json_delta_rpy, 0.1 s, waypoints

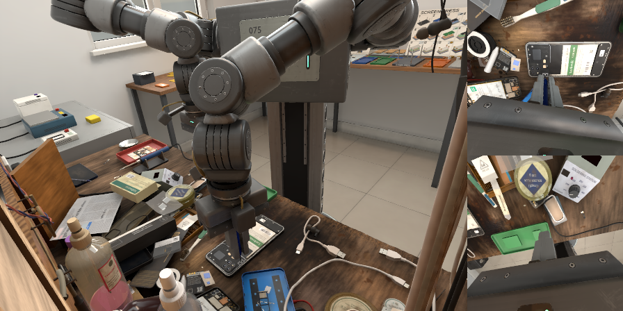R 367 -140 92, 0 0 -100, -42 -91 0, 0. L 590 31 43, 0 0 -100, -78 62 0, 8. Base. Camera 915 199 425, -80 -38 -47, -37 92 -11

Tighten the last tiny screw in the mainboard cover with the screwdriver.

{"right": {"position": {"x": 0.6, "y": 0.0, "z": -0.2}, "rotation": {"roll": 0.2, "pitch": 0.0, "yaw": 0.0}}, "left": {"position": {"x": -1.2, "y": 0.5, "z": -4.0}, "rotation": {"roll": 0.1, "pitch": 0.3, "yaw": -0.4}, "grip": 0.00}, "base": {"forward": 0.1, "left": 0.0, "turn_left": 0.0}}
